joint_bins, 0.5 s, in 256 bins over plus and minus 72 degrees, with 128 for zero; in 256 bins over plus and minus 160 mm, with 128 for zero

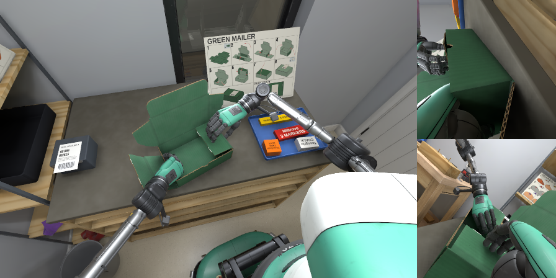R joints 65 29 -49 75 115 -77 -70, 528 -18 80, -8 45 -89, -16 87 46, 53, tips 15 13 124, 21 82 125, 4 80 125, -12 82 122, -28 84 110. L joints 64 78 -77 127 32 -24 -22, 518 197 31, 79 15 -60, -16 99 3, 0, tips 13 -37 124, 21 -49 125, 4 -50 124, -13 -50 121, -27 -49 109. Torso joints 220. Base. Camera 174 176 679, 51 -21 -84, -38 -93 1

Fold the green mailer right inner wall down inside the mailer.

133 127 121 129 123 130 133 134 128 131 128 128 126 128 128 128 128 128 124 128 128 124 128 128 128 128 128 128 128 128 1 128 128 128 128 128 128 128 128 128 128 128 128 128 128 128 128 128 128 128
